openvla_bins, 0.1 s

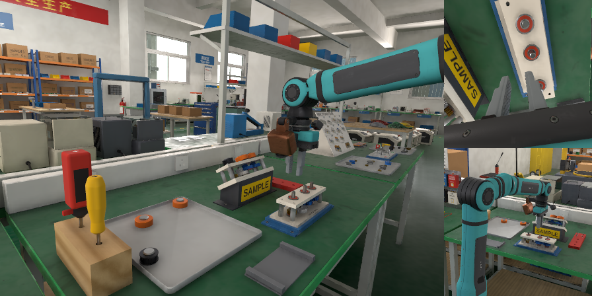R 214 66 785, -4 98 19, 71 16 -69, 23. Camera 340, 4 -98 -19

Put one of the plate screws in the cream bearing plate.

130 124 147 128 132 128 53
